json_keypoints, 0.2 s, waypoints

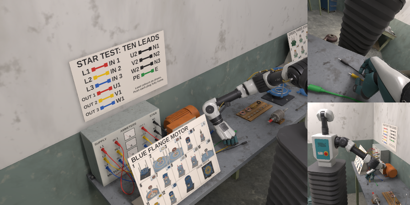R 183 -404 16, -21 -6 -98, -27 96 0, 5, tips 18 33 105, 18 62 106, 6 44 73, -10 40 65, -21 39 59. Base. Camera 763 639 1004, -15 -84 -52, -97 24 -9
{"arm": {"points": [208.5, -397.5, 132.8, 186.6, -416.1, 15.6, 180.1, -392.4, 15.7], "thumb": [17.8, 32.9, 105.2], "index": [18.4, 61.5, 106.4], "middle": [6.1, 43.6, 73.0], "ring": [-10.1, 40.0, 64.9], "little": [-21.3, 39.4, 58.6]}, "base": [0.0, 0.0, 0.000]}

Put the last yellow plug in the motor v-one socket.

{"arm": {"points": [204.2, -399.2, 117.9, 181.7, -418.4, 1.0, 175.1, -394.3, 0.9], "thumb": [17.8, 31.7, 106.1], "index": [18.3, 62.3, 107.3], "middle": [6.1, 43.6, 74.0], "ring": [-9.8, 40.0, 65.7], "little": [-21.1, 39.6, 58.6]}, "base": [0.0, -0.2, 0.000]}
